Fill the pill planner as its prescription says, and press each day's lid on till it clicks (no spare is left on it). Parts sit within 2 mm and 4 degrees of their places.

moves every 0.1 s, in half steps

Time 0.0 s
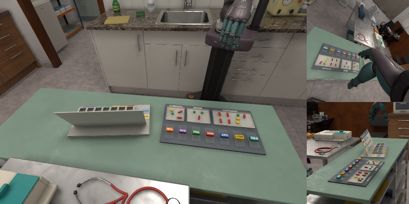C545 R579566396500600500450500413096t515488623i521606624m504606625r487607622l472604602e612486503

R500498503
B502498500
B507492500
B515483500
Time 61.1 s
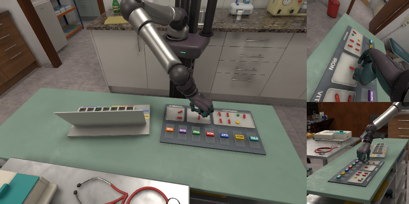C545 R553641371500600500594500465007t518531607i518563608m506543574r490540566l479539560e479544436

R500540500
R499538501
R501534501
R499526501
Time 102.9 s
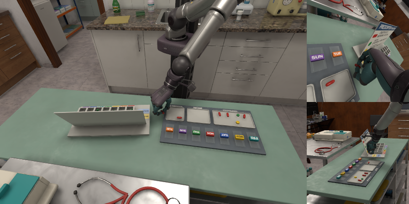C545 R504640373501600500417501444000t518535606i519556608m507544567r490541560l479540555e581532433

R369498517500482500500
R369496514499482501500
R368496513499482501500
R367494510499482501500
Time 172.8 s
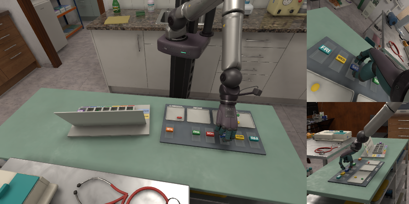C545 R573644344500600500484500401028t515525624i524568626m507568625r490541566l479539560e579529434

R500512503
hold
hold
Rt500504500i500494500m500495500
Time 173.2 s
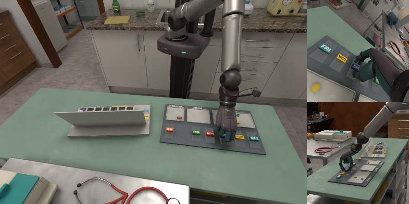C545 R573645343500600500484500401028t515526624i524568626m507568625r490541566l479539560e579530433

hold
Rt500504500i500494500m500495500
Rt500504500i500494500m500495500
Rt500504500i500494500m500495500
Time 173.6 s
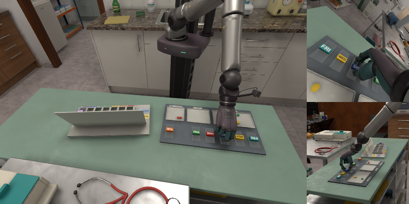C545 R573645343500600500484500401017t515530624i524561626m507562625r490541566l479539560e579530433

Rt500499500i500493500m500495500
Rt500501500i499497499m500499500
Rt500506499i499497499m500498499r500500499l500500499
Rt501511497i499497498m499498498r500500497l500500497
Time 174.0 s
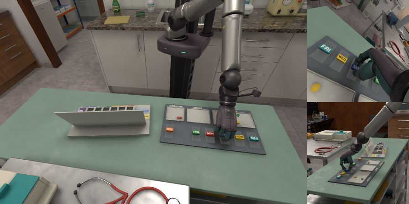C545 R573645343500600500484500401015t515529625i524559626m507560626r490540566l479539559e579530433

hold
Ri499495499m500496499r500500497
Rt501508498r500500497l501501498
Rl501501498
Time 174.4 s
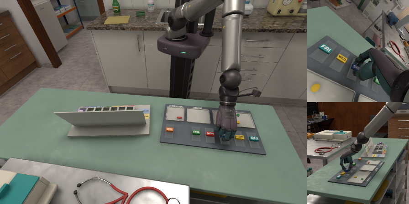C545 R573645343500600500484500401014t515530624i524558626m507559626r491540562l479540556e579530433

Ri499495498r500500497l501501498
Rr499500497l500500498
R500486503
R497470503r500501498l500501498
R492448506
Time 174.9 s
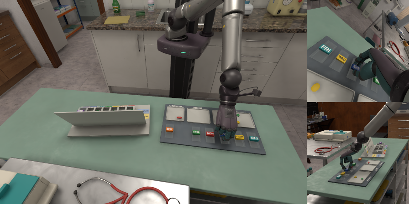C545 R573644344500600500484500401014t515530624i524558626m507559626r490540559l479540553e579529434

R481436512
R452440527r499501499
R420458544
R393478557500498500500
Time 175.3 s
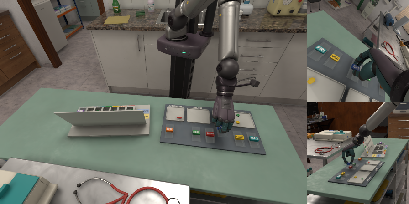C545 R567634347500600500484500401014t515530624i524558626m507559626r490542558l479541552e572520437

R382490563
R379496566500496500500
R381498568
R379498569500496500500
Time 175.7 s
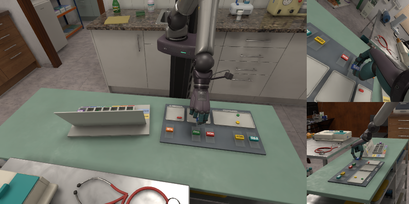C545 R546633358500600500486500401014t515530624i524558626m507559626r490542558l479541552e554510438

R379498566
R378498565500496500500
R379498563
R376498561500496500500
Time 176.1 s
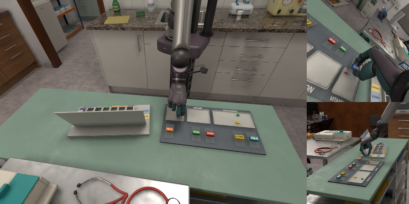C545 R525633369500600500488500401014t515530624i524558626m507559626r490542558l479541552e531505441

R373498555
R368498548500496500500
R366498541
R365498534
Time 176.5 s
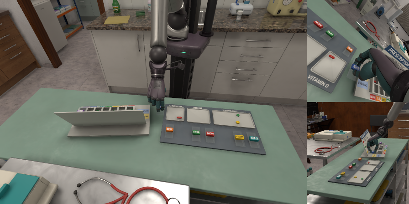C545 R503633378499600500490500400014t515530624i524558626m507559626r490542558l479541552e507505449

R364498529500498497500
R364500523500496497500
R361498518
R359498511500498500500t502509498i499496499m499496498
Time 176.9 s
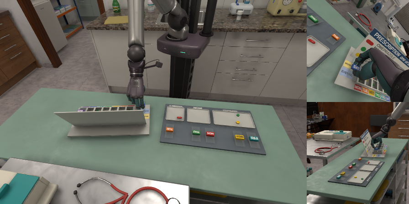C545 R480633382501600500493500400014t515530624i524558626m507559626r490542558l479541552e482512464

R359498508499498501500
R361498505
R361498502497498500500
R364498499499498499500
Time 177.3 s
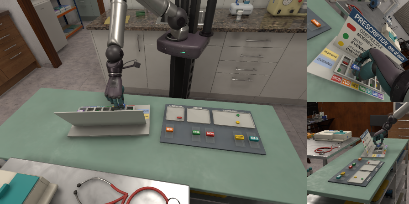C545 R455633382500600500494500400014t516530624i524559626m506559625r490542558l479541552e464526478

R364500496499496499500
R367500496
R371498497
R385498499
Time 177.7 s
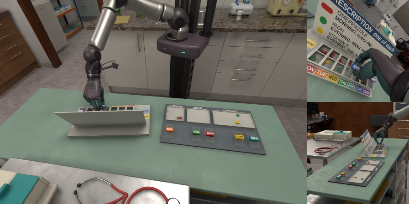C545 R432633382501600500496500400014t516530624i524559626m506559625r490542558l479541552e455542485

R402500498
R426506498t500508498
R449508497
R473508500
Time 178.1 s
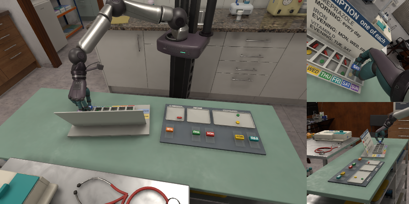C545 R418634382501600500496500400014t516530624i524559626m506559625r490542558l479541552e452551483

R489504501
R499500501500500503500e496512502
Re497508500
hold
